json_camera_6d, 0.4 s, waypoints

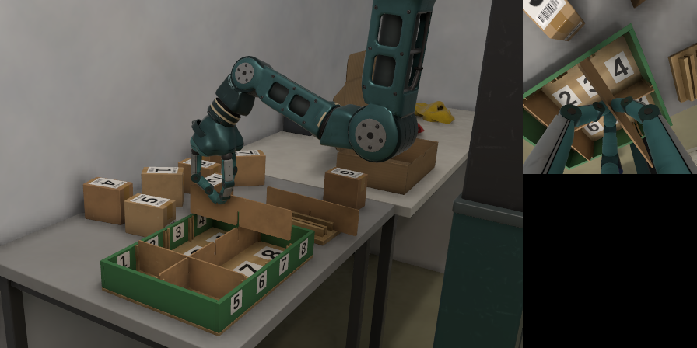R -81 43 1145, 2 94 33, 100 -1 -3, 0, tips 0 -6 151, 9 5 152, -6 3 151. Base. Camera 1333, 4 -95 -32
{"arm": {"position": [-0.081, 0.043, 1.145], "rotation": [0.022, -0.333, 0.943, 1.000, -0.009, -0.027], "gripper": 0.000, "thumb": [0.000, -0.006, 0.151], "index": [0.009, 0.005, 0.152], "middle": [-0.006, 0.003, 0.151]}, "base": [0.000, 0.000, 0.000]}

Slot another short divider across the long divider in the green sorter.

{"arm": {"position": [-0.083, 0.099, 1.164], "rotation": [0.022, -0.333, 0.943, 1.000, -0.008, -0.026], "gripper": 0.032, "thumb": [0.000, 0.017, 0.134], "index": [-0.024, -0.014, 0.124], "middle": [0.023, -0.013, 0.125]}, "base": [0.000, 0.000, 0.000]}
